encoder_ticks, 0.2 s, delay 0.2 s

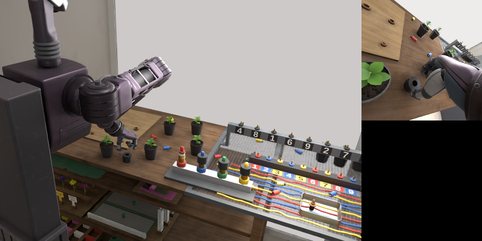R joints 93 -5 -137 116 49 -81 157, 377 22 53, 0 0 -100, 94 -34 0, 33, tips 13 8 104, 12 71 105, 5 36 62, -9 34 56, -18 33 50. Torso joints 762. Base. Camera -481 -747 773, 76 46 -45, 54 -84 5
3102,1991,490,3370,2610,1130,3839,33,13,8,104,12,71,105,5,36,62,-9,34,56,-18,33,50,762,0,0,2048

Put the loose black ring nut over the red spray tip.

3060,1984,469,3339,2580,1130,3846,33,13,8,104,12,71,105,6,36,62,-9,34,55,-18,33,49,762,0,0,2048
